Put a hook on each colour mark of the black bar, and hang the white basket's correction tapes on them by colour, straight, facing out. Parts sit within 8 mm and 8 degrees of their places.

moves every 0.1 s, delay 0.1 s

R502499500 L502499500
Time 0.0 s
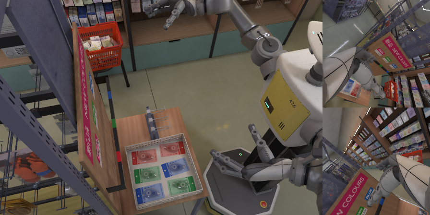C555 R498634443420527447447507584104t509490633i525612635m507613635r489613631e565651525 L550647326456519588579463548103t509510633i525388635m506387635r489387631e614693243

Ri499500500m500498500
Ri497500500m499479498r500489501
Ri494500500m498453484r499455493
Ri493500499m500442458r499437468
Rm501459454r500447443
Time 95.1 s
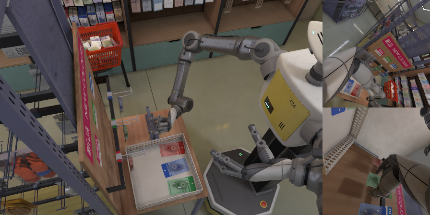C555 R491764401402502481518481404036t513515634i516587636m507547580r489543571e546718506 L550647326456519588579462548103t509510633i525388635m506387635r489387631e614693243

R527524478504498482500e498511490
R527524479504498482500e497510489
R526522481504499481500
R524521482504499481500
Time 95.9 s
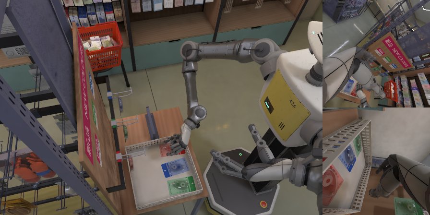C555 R512786383419556482512485402036t513515634i516587636m507547580r489543571e541724495 L550647326456519588579462548103t509510633i525388635m506387635r489387631e614693243

R519519483507499482500e484495476
R518519483506499482500e483494473
R516519484506499482500
R512517486506499483500
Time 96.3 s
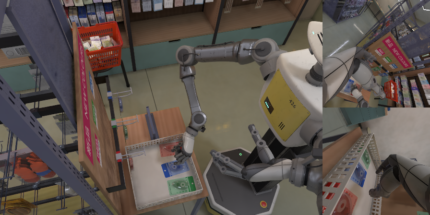C555 R521796376437577487510492401036t513515634i516587636m507547580r489543571e535722484 L550647325456519588579462548103t509510633i525388635m506387635r489387631e614693243

R508514489505500485500
R504509493503500489500
R501505497502500493500
R501502500501500496500
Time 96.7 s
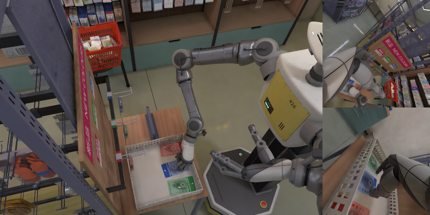C555 R524802371453588492510496401036t513515634i516587636m507547580r489543571e531719477 L550647325456518588579462548103t509510633i525388635m506387635r489387631e614693243

R501500501
hold
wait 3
R500500502
hold
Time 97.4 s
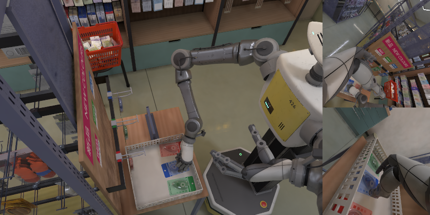C555 R524803371456589493510496401036t513515634i516587636m507547580r489543571e531719477 L550647325456519588579462548103t509510633i525388635m506387635r489387631e614693243

R500499501
hold
hold
R499503500i500498500
R497507500i500499500
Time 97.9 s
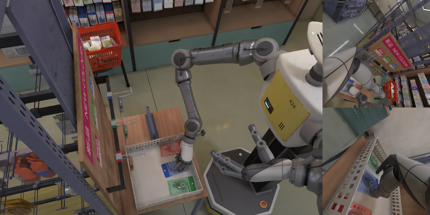C555 R524803372455589493510496401036t513515634i516587636m507547580r489543571e531719477 L550647325456519588579462548103t509510633i525388635m506387635r489387631e614693243

R496510500t500505499i500494499m500500499r500500499
R495511500t500500499i500499500m500500501r500501500
R496510500t500499500i500499500r500500501
R497508500t500500501i500502500m500500501r500500501
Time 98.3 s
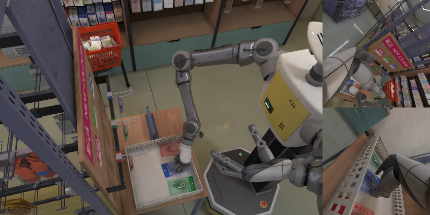C555 R521808371455589493509497401032t513517634i516583635m507547580r489544571e532722476 L550647325456519588579462548103t509510633i525388635m506387635r489387631e614693243

R498504500
Rt500502500
hold
hold
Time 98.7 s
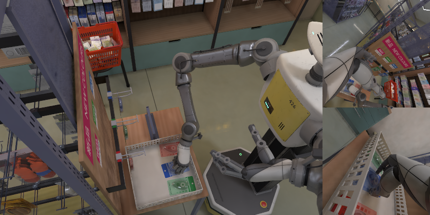C555 R520809371455589493510496401032t513517634i516585635m507547581r489544572e532723476 L550647325456519588579462548103t509510633i525388635m506387635r489387631e614693243

hold
Rt500503500i500497500
Rt501504500i500495500
hold
Rt501504500i500501500
Rt501504500
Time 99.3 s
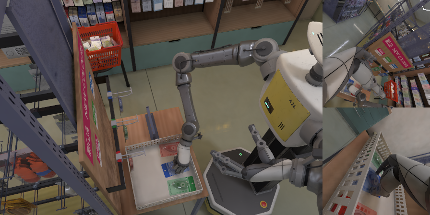C555 R520809371455589493510496401027t514520634i516581635m507547581r489544572e532723476 L550647325456519588579462548103t509510633i525388635m506387635r489387631e614693243

hold
Rt501504500
Rt501504500
Rt501504500
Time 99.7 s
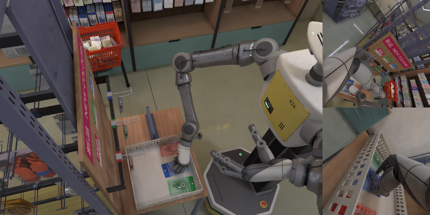C555 R520809371455589493510497401026t514523634i516584635m507547581r489544572e532723476 L550647325456519588579462548103t509510633i525388635m506387635r489387631e614693243

Rt500501500i500499500
Rt500504499i501493499m500500498r500500498
R501500501500500500500t500508498i501489499m500500496r500500497
Rt500510498i501488499r500500497
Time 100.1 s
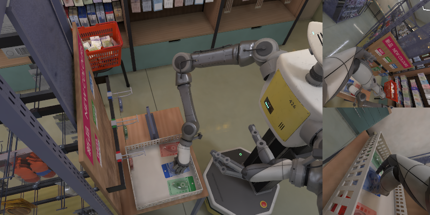C555 R521809371455589493510497401024t514525634i516583635m507547580r489544571e532723476 L550647325456518588579462548103t509510633i525388635m506387635r489387631e614693243

Rt501511498m500500497r500500497
R499497501t501512498i501489499m500500497r500500497
R498491501t501512498m500500497r500500497
R497482500t500511497m500500497r500500497
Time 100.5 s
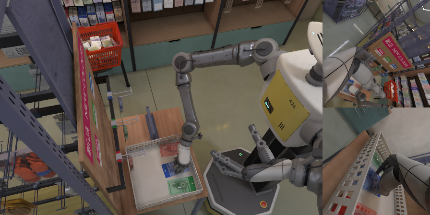C555 R520808371455589493510497401023t514525634i516582636m507547575r489544567e532722476 L550647325456519588579462548103t509510633i525388635m506387635r489387631e614693243

R496474499t500511498i501489498m500500497r500501497e489476497
R496473500500500501500t500511498m500500497r500501497
R497478501499500504500t500511498m500500497r500501497
R497480503498500508500t500512497m500500497
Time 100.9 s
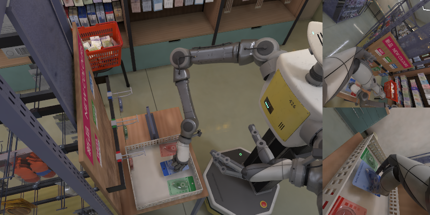C555 R518798370454589493510497401023t514525634i516581635m507547571r489545563e528714476 L550647325456518588579462548103t509510633i525388635m506387635r489387631e614693243

R495478507497501512500t500512497m500501497r500501498
R492476512496501516500t500512498
R491475515495501518500t500511498m500501499r500501499e509503520
R490474518495502518500t500511498r500501499e509501520
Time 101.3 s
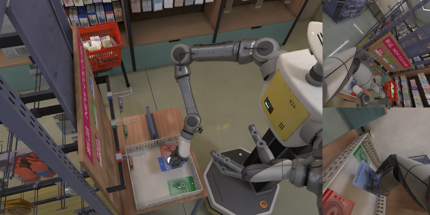C555 R515788374438578489510494401023t514525634i516582635m507548568r489546561e531714484 L550647325456518588579462548103t509510633i525388635m506387635r489387631e614693243

R488474519496502518500t500511498e511503522
R487474519496502518500t500512498e512503522
R486474521495502519500t500512498e512501522
R486475522495501519500t500512497
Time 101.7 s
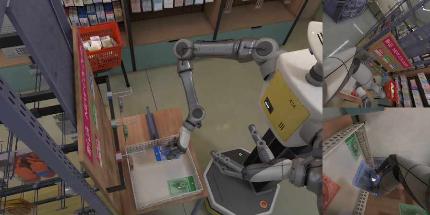C555 R509776381420558487509490401023t514525634i516581635m507548568r489546560e536714493 L550647325456518588579462548103t509510633i525388635m506387635r489387631e614693243

R485476522496501519500t500511497
R484476523495501518500t500511497
R484476524495501518500t500511498
R484476524495501519500t500511498e509494517
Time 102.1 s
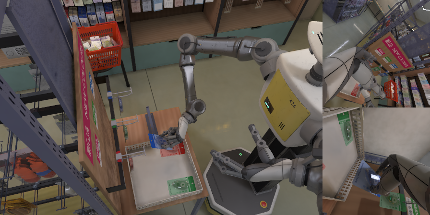C555 R501765391407534485511485402023t514525634i516581635m507548568r489547560e542714503 L550647325456519588579462548103t509510633i525388635m506387635r489387631e614693243

R484476524495500519500t500511498e507491515
R484476524495499519500t500512498e507490514
R485476524495499518500t500512498e506489512
R485475524495500518500t500512498
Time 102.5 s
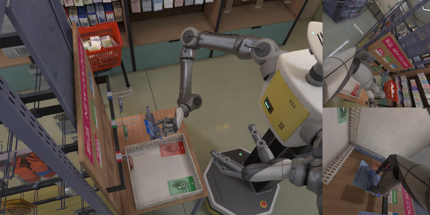C555 R494753401402506483516482403023t514525634i516581635m507548568r489547560e545709509 L550647326456519588579462548103t509510633i525388635m506387635r489387631e614693243

R486475523496500518500t500511498
R485475523496499518500t500511497
R484475522495500518500t500511497
R485478519495500518500t500511498
